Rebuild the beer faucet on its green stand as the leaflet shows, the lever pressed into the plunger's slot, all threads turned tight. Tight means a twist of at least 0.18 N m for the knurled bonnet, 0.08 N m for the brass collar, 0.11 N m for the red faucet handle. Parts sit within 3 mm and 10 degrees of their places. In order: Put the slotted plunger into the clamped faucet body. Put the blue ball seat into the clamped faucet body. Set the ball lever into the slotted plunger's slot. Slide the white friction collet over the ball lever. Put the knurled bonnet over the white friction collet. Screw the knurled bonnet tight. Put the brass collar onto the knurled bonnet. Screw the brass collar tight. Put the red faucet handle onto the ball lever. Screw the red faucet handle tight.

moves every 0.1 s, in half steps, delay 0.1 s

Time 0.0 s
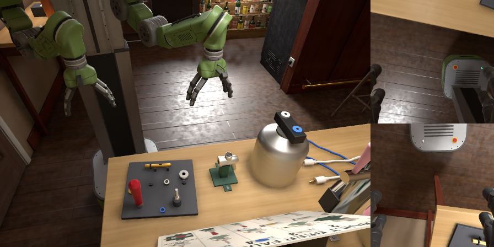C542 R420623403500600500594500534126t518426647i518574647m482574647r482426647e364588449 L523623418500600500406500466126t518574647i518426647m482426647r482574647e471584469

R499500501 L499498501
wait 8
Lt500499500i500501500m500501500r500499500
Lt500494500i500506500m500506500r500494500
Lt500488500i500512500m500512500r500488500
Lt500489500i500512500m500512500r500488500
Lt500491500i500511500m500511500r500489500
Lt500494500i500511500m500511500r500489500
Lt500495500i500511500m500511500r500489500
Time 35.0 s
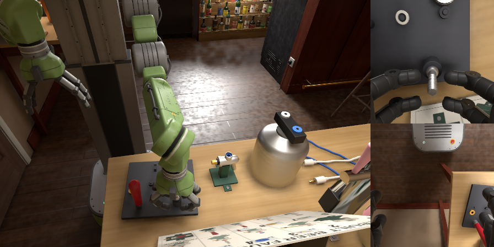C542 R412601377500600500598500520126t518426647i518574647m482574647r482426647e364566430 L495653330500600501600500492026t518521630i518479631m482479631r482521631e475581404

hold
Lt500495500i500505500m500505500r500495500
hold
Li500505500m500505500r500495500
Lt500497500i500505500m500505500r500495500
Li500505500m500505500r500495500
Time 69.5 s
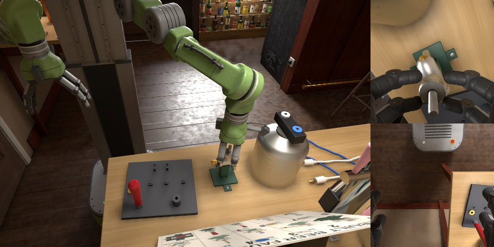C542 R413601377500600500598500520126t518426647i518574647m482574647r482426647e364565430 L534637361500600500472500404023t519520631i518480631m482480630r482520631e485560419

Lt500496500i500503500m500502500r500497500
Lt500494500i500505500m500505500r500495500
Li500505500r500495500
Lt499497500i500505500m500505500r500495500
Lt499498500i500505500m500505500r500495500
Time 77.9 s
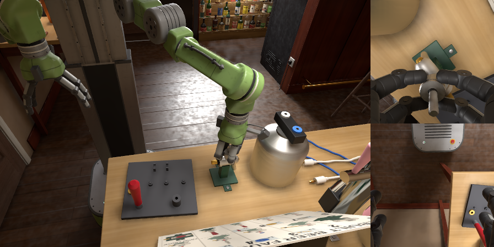C542 R412601377500600500598500520126t518426647i518574647m482574647r482426647e363564430 L534637361500600501447501415010t519512632i518486631m482490632r482513631e486561419

L499502501500612500500
L499502501500614500500t499494498
L499502501501614501500t499494498
L499504501501614501500t499497497i500503498m500506496r500497499
Re500498500 L499504501501614501500t499494495i500507496m500510493r500493496e499522501
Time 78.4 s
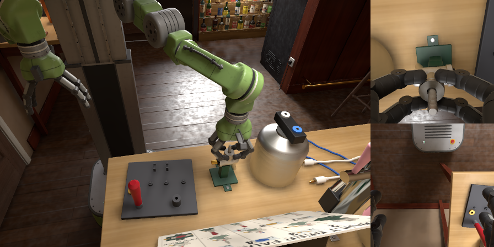C542 R412601377500600500598500520126t518426647i518574647m482574647r482426647e364564430 L534637361501600501400501504009t519510633i518485631m482490633r482513631e485564420

L499504501499614501500t499492494i500511495m500514491r500490495
L499502501499614501500i500510495r500491495
L496502502500616500500i500510495
L496502502503616500500
L496502502501614501500
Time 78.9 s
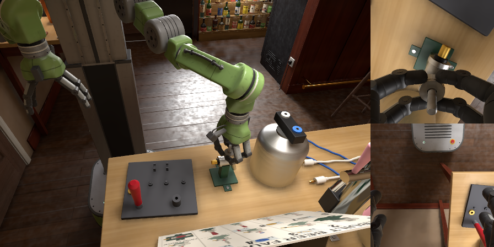C542 R413601377500600500598500520126t518426647i518574647m482574647r482426647e363564430 L534637361500600500456500590008t519511632i518487630m482490632r482511630e485568420

L496502502500614500500
L496502502500614500500
L496502502501614501500
L496502502500614500500
L495502503500616500500
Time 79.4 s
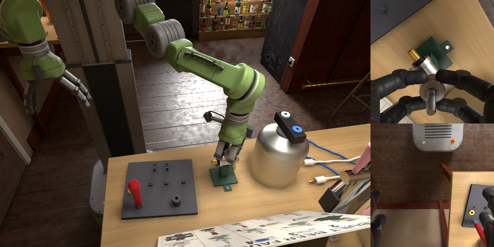C542 R413601377500600500598500520126t518426647i518574647m482574647r482426647e363564430 L534637361500600500558500581008t519511632i518487630m482490632r482511630e485572420

L495502503500616500500
L496502504500614500500
L496502504500614500500
L496502504501614499500
L497502503501610499500
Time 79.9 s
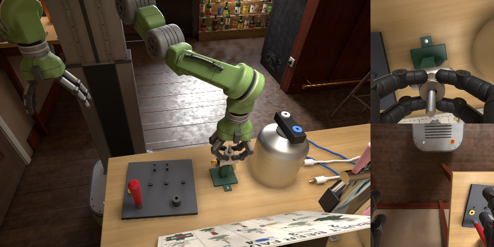C542 R413601377500600500598500520126t518426647i518574647m482574647r482426647e363564430 L534637360500600500599500487008t519511632i518487630m482490632r482511630e485575420

L497502503500590500500
L497502503500566500500
L497502503501536501500
Re503510497 Le501498499
hold
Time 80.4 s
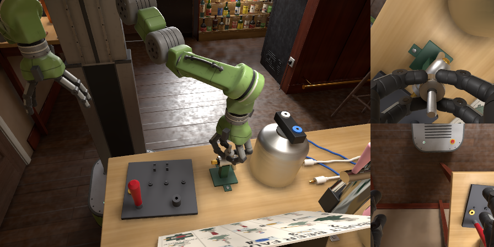C542 R413601377500600500598500520126t518426647i518574647m482574647r482426647e363564430 L534637360500600500573500432008t519511632i518487630m482490632r482511630e485577420

hold
hold
Lt500495495i500506496m500509494r500495497
Lt500503497i500499499m500498497r500503499
L497502503500494500500t500508498i500494500m500491498r500508500
L497500503499476499500t499509499i500492501m500489499r500509501
